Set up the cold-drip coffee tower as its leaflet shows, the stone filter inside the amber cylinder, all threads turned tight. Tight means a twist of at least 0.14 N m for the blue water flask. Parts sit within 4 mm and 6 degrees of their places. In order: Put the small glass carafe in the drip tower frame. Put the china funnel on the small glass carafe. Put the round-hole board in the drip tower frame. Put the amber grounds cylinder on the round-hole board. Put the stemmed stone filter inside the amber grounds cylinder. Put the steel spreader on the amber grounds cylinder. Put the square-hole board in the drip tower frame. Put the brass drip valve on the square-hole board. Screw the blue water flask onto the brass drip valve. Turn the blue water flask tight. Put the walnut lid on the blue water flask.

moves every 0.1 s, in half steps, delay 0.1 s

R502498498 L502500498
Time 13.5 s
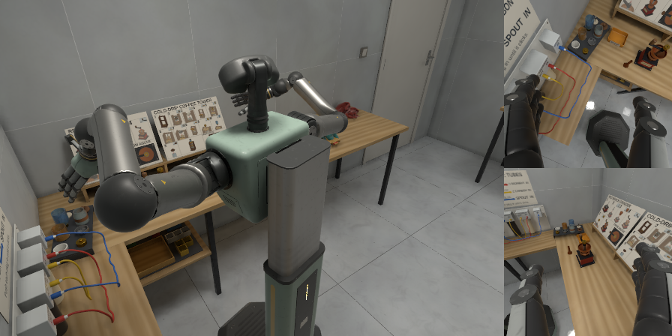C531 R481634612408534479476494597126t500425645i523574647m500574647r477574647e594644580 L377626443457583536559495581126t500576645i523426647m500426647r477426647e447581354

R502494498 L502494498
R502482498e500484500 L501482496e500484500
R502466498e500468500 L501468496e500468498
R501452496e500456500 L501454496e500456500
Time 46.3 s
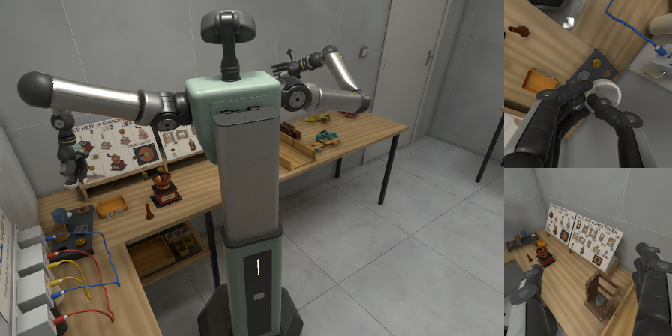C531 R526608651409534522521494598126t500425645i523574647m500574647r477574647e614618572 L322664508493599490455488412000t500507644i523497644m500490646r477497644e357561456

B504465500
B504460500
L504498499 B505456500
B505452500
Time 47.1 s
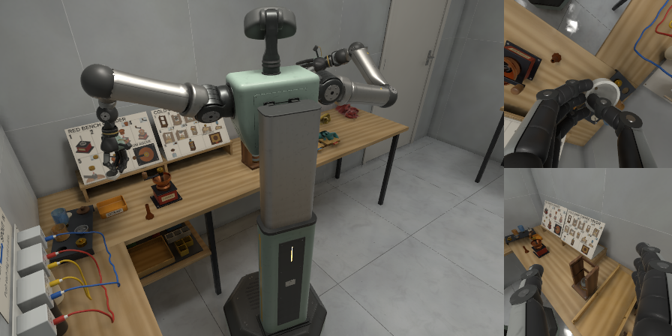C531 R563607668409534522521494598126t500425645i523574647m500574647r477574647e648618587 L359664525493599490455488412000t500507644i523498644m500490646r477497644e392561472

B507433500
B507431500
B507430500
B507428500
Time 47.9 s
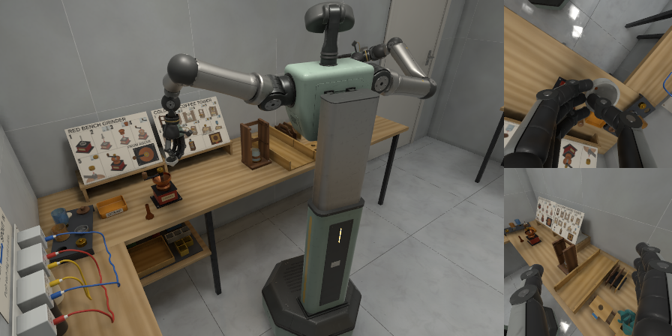C531 R619608694409534522521494598126t500425645i523574647m500574647r477574647e703618613 L414663550493599490455488412000t500507644i523498644m500490646r477497644e446561497

B508426500
B507429500
B507430499
B507432500
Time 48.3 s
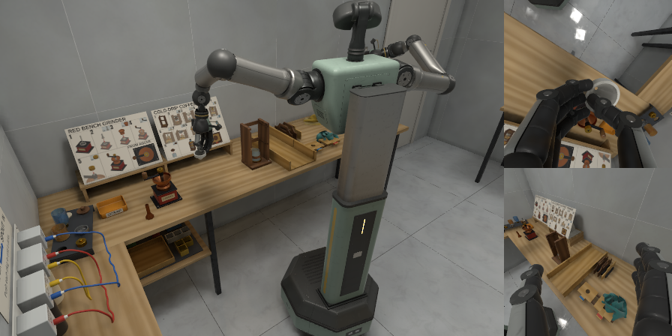C531 R648608707409534522521494598126t500425645i523574647m500574647r477574647e732618626 L444664564493599490455488412000t500507644i523498644m500490646r477497644e476561511

B507434500
B507435500
B506438500
B506443500
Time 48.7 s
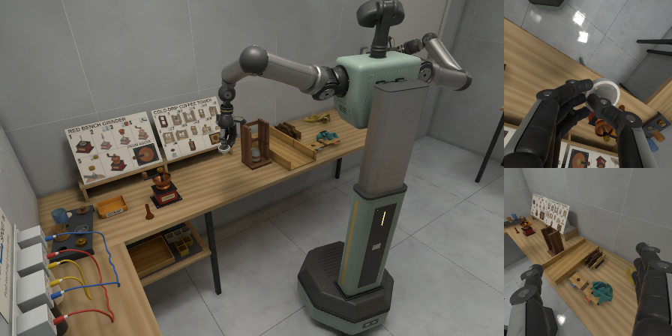C531 R674608719409534522521494598126t500425645i523574647m500574647r477574647e759618638 L469664576493599490455488412000t500507644i523498644m500490646r477497644e502561523

B506446500
B505450500
Lt500494498m500510496r500501501 B504456500
B504459500
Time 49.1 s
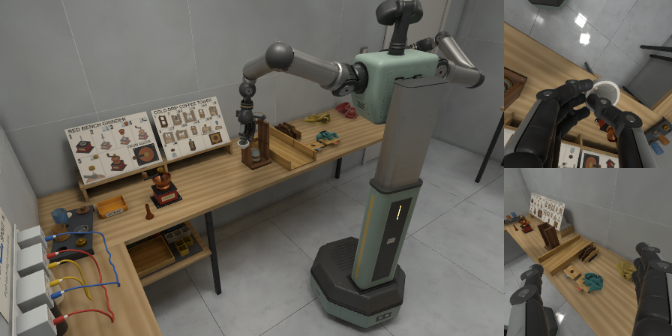C531 R695608729409534522521494598126t500425645i523574647m500574647r477574647e780618648 L491663586492599490455488412000t500508644i523498644m500490646r477498644e524561533

B504464500
B503470500
B503474500
B502480500
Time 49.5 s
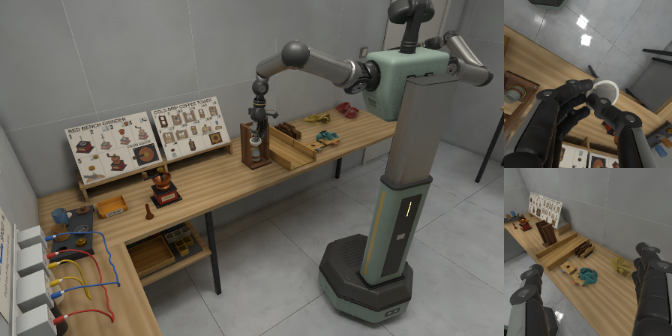C531 R709608735409534522521494598126t500425645i523574647m500574647r477574647e795618655 L504663592492599490455488412000t500508645i523498644m500490646r477498645e538561540

B502486500
Lt500493497i500502500m500511496r500502499 B501491500
hold
hold
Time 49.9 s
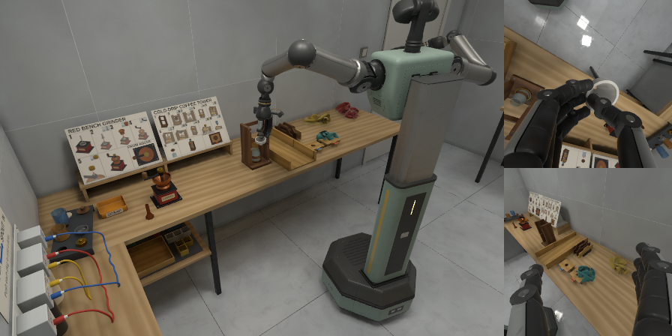C531 R714608737409534522521494598126t500425645i523574647m500574647r477574647e801618658 L509663594493599490455488412000t500508645i523498645m500490646r477498645e544561543

hold
L504518503500514500500
L514538514500530500500
L522560527498548500500
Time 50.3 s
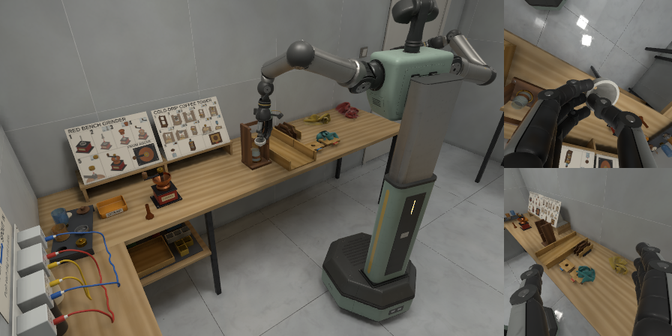C531 R713608737409534522521494598126t500425645i523574647m500574647r477574647e801618658 L509666595492599490449488415000t500508645i523498645m500491646r477498645e544561543

L523574537498562500500
L524582545498568500500
L523582554500570502500
L520580564500572502500
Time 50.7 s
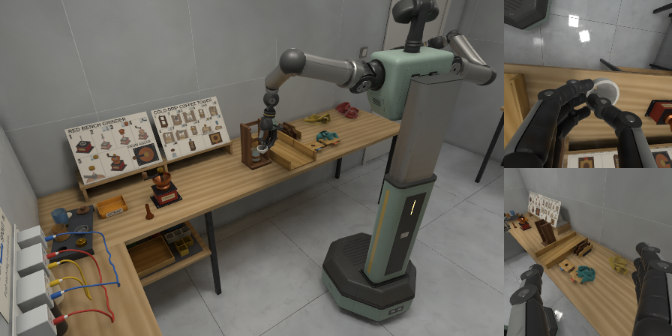C531 R713608737409534522521494598126t500425645i523574647m500574647r477574647e801618658 L514683604488599493416486447000t500508645i523498645m500491646r477498645e538569549

L517576572500574502500
L516570581500574502500
L513562585500574502500
L509556590501574504500
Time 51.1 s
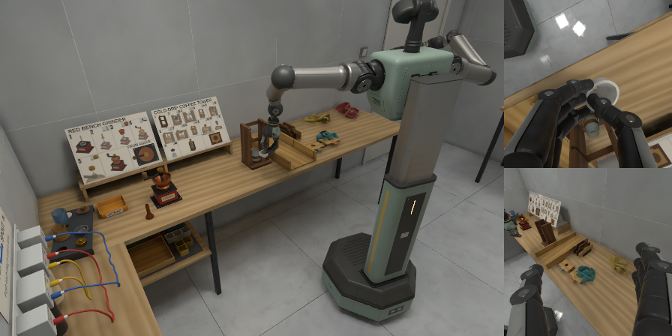C531 R713608737409534522521494598126t500425645i523574647m500574647r477574647e801618658 L517699621485599500401485499000t500508645i523498645m500491646r477498645e531586557

L507550588501572504500
L505542584500568502500
L504534576500562502500
L501522558501546504500
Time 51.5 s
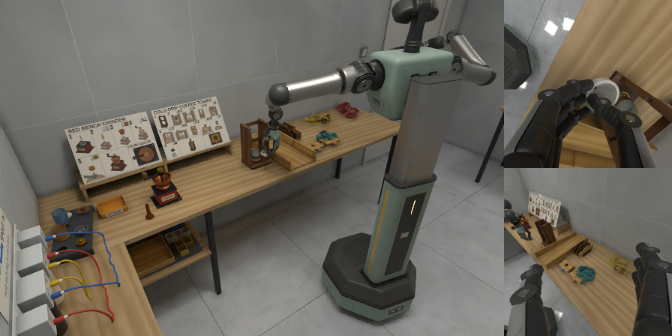C531 R713608737409534522521494598126t500425645i523574647m500574647r477574647e801618658 L518710640486599508414484548000t500508645i523498645m500491646r477498645e528605567

L503512538500530502500
L500504518502516502500
hold
hold
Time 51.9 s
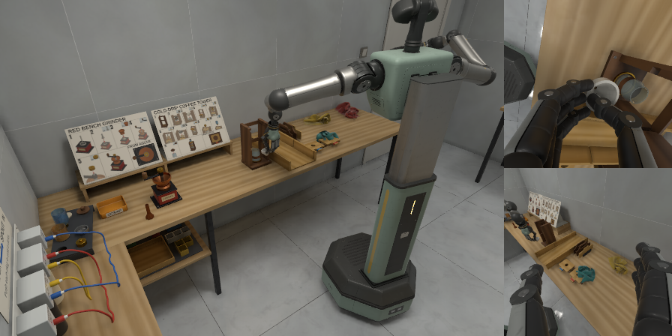C531 R713608737409534522521494598126t500425645i523574647m500574647r477574647e801618658 L519713648486598511426482565000t500508645i523498645m500491646r477498645e529613572

hold
L491500511
L481500527
L473502538
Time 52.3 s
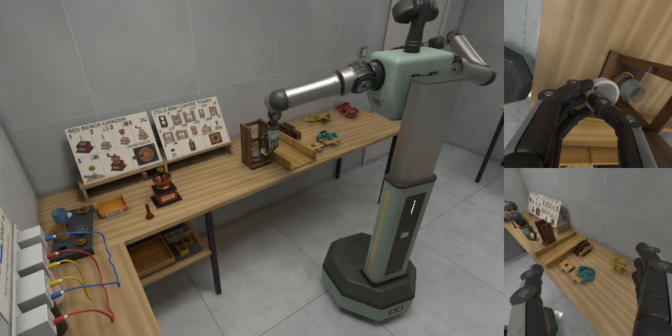C531 R713608737409534522521494598126t500425645i523574647m500574647r477574647e801618658 L517713649486598511426482565000t500508645i523498645m500491646r477498645e529614572

L466502547498500500500
L464502551
L464502551
L466502549
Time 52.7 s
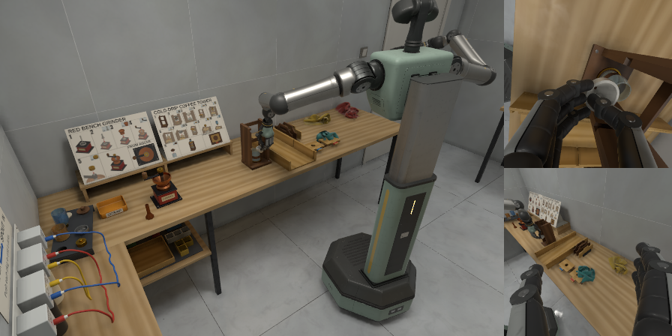C531 R713608737409534522521494598126t500425645i523574647m500574647r477574647e801618658 L510714660487599510426483565000t500508645i523498645m500491646r477498645e530621582

L468502546
L475502538
L481500525
L491498511
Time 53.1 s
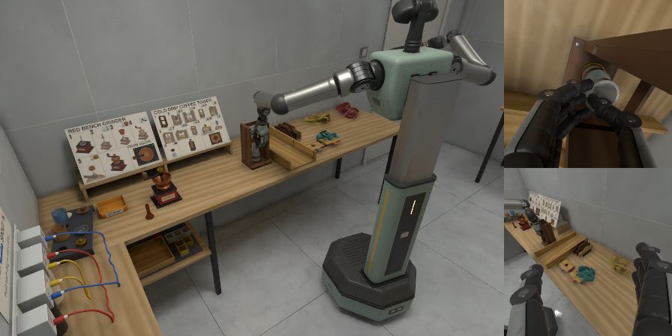C531 R713608737409534522521494598126t500425645i523574647m500574647r477574647e801618658 L504715669487599510426483565000t500508645i523498645m500491646r477498645e532625593

hold
hold
hold
L502500498503498506500
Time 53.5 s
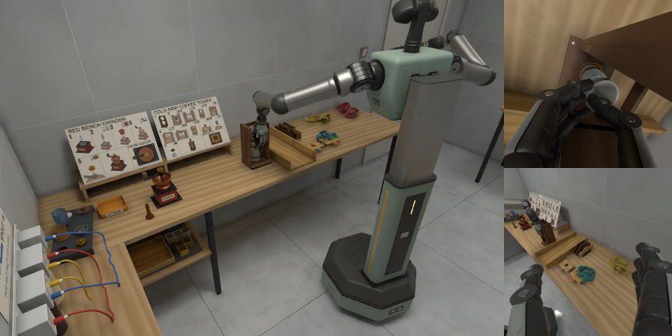C531 R713608737409534522521494598126t500425645i523574647m500574647r477574647e801618658 L503715670487599511426483565000t500508645i523498645m500491646r477498645e532626594

L502502500507498511500
L504508498510500513500
L506514497510500513500
L506522497507500509500
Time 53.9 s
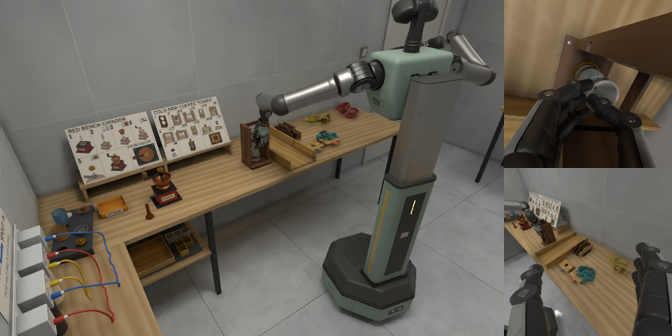C531 R713608737409534522521494598126t500425645i523574647m500574647r477574647e801618658 L503716670479597515427474563000t500508645i523498645m500491646r477498645e532626590

L502528498
L502526500
L502518498
L502508498
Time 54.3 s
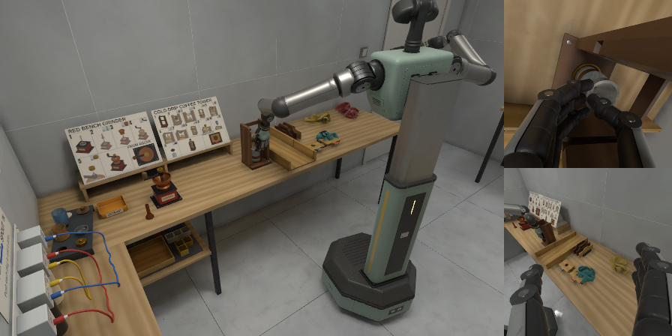C531 R713608737409534522521494598126t500425645i523574647m500574647r477574647e801618658 L503722670477596518427471562000t500508645i523498645m500491646r477498645e533628588

hold
hold
hold
L502500500498500500500t500494498m500508496
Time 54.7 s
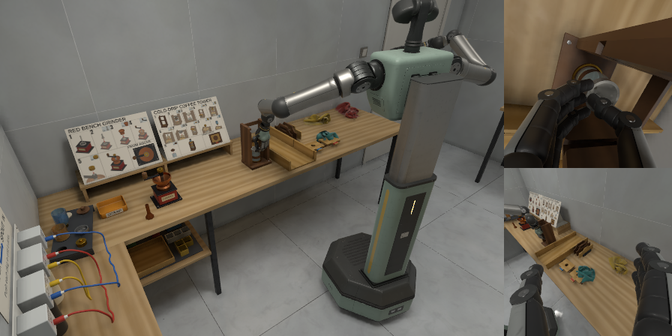C531 R713608737409534522521494598126t500425645i523574647m500574647r477574647e801618658 L503722670477596518427471562000t500508645i523499645m500491646r477498645e533628588

L502502500t500498499i500501500m500503499r500501500
Lt500501500i500499500m500499500r500499500
hold
Lt500501500i500498500m500499500r500498500
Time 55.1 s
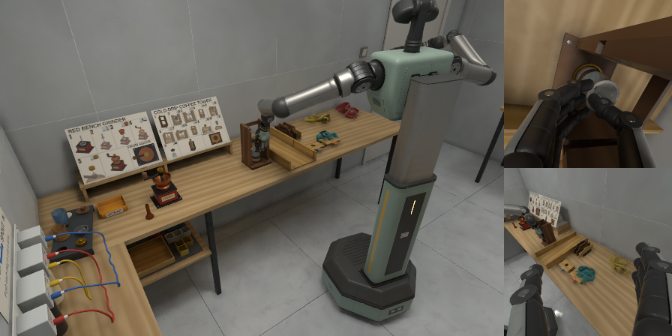C531 R713608737409534522521494598126t500425645i523574647m500574647r477574647e801618658 L503722670477596518428471562002t500509645i523498645m500490647r477498645e533628589

L502498498i500498500m500499500r500498500
L502484498t500503500i500496500m500497500r500496500
L503468494t500507500i500491501m500493500r500491501
L517464476i500491501m500494500r500491501
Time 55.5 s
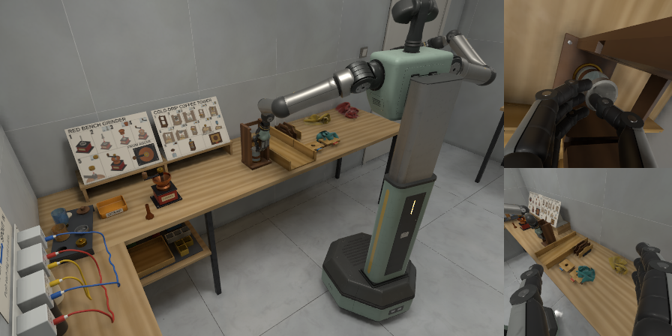C531 R713608737409534522521494598126t500425645i523574647m500574647r477574647e801618658 L504720670477596517428471563006t500511645i523496645m500488647r477495645e532628588

L534470451i500492501m500497500r500492501
L544478436t500502500i500495501
L547482427i500497501m500501500r500497501
L547482427t500504500i500494501m500497500r500495501
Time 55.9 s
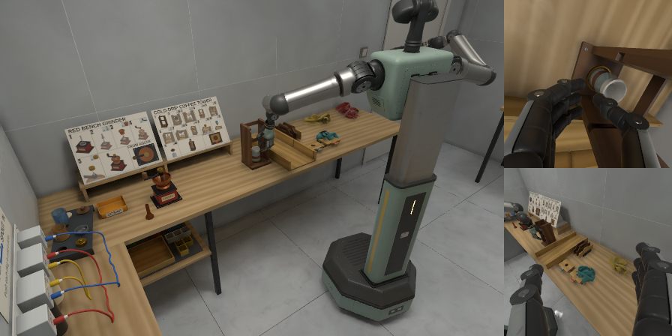C531 R713608737409534522521494598126t500425645i523574647m500574647r477574647e801618658 L511715660476596517428471563015t500516645i523487646m500484647r477487646e530621579

L549478427t500501499i500498500m500499500r500498500
L548474431t500504499i500495500m500496500r500495500
L541474438t500501500i500499500m500499500r500499500
L530478454t500504500i500496500m500497500r500496500
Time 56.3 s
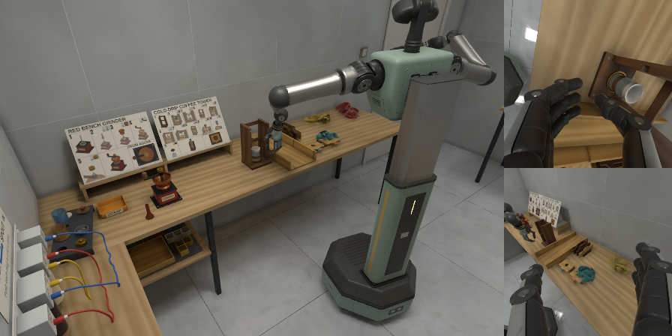C531 R713608737409534522521494598126t500425645i523574647m500574647r477574647e801618658 L521710645476596517428471563020t500519645i523483646m500481647r477483647e529609568

L520484469t500507500i500493500m500494500r500493500
L510492485t500510500i500490500m500491500r500490500
Lt500512500i500489500m500489500r500488500
Lt500512500i500488500m500488500r500488500
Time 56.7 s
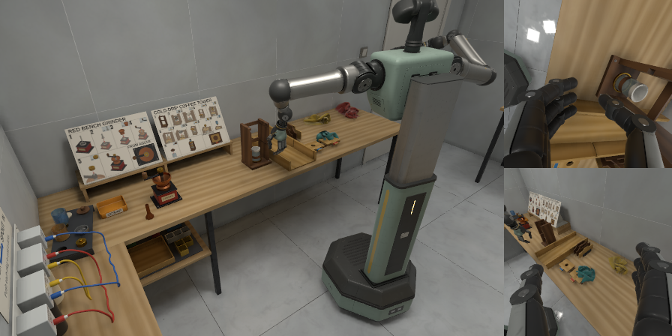C531 R713608737409534522521494598126t500425645i523574647m500574647r477574647e801618658 L525707639476596517428471563033t500526645i523475647m500475647r477475647e529601564

Lt500513500i500488500m500488500r500488500
Lt500512500i500489500m500488500r500489500
L502498498t500511501i500488501m500490501r500488501
Lt500516503i500477501m500485502r500477501
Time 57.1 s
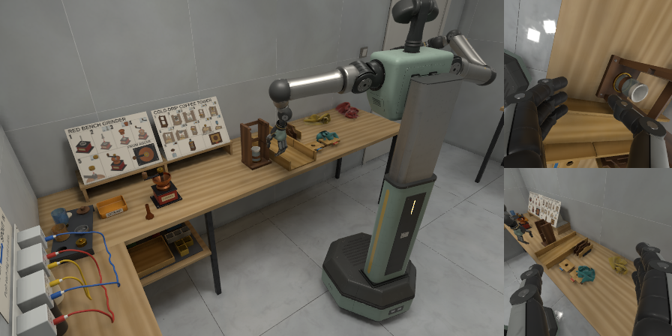C531 R713608737409534522521494598126t500425645i523574647m500574647r477574647e801618658 L525707639476596517428471563061t500539645i523462647m500461647r477462647e529601564

Lt500522503i500461497m500477502r500458495
L500500498t500530499i500446484m500472499r500451487
Lt500522498i500463487m500478497r500459483
Li500480489
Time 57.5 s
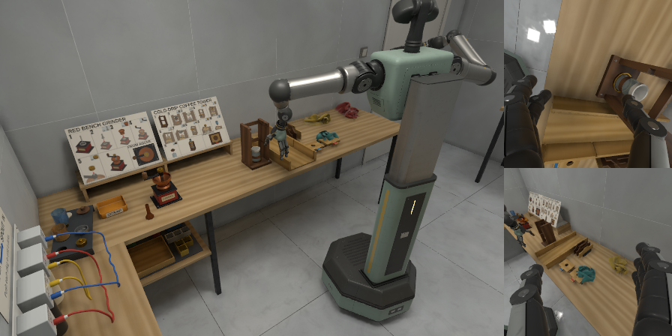C531 R713608737409534522521494598126t500425645i523574647m500574647r477574647e801618658 L525707639476596517428471563112t500564648i523414641m500434649r477416641e529601564

Lt500508498i500490492m500495499r500488491
Li500492493r500494495
Lt500503499i500494495m500501500
L511498505506498497500t500497499m500505500
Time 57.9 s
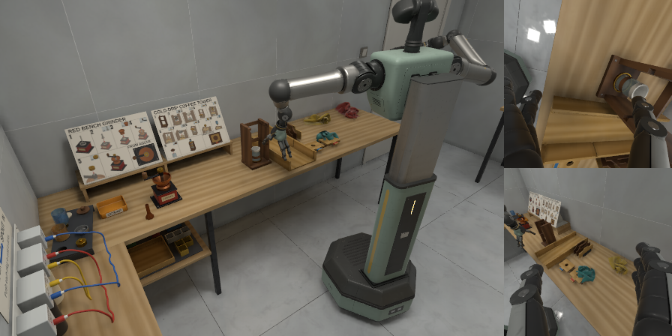C531 R713608737409534522521494598126t500425645i523574647m500574647r477574647e801618658 L525707639476596517428471563126t500575645i523399631m500426647r477398630e529601564

L526500515512494496500t500492500m500508500
L543500525516490496500t500490500m500510500
L557502535521486493500t500489500m500510500
L568502542525482491500t500491500m500511500
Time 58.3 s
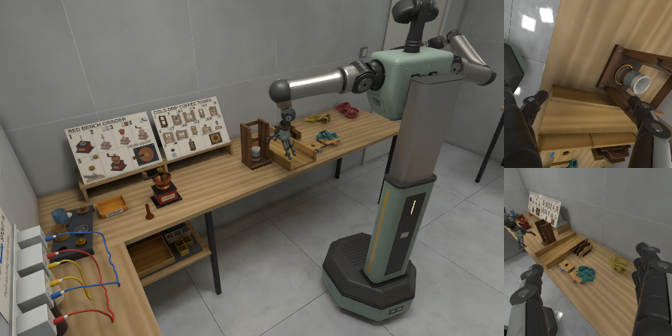C531 R713608737409534522521494598126t500425645i523574647m500574647r477574647e801618658 L531708644478594524424468556112t500566645i523397629m500436647r477398629e529601564

L575502547527480489500t500493500m500511500
L577500551529478488500t500494500m500511500
L581500550529476488500t500494499m500511500
L581500552527474487500t500493499m500511500
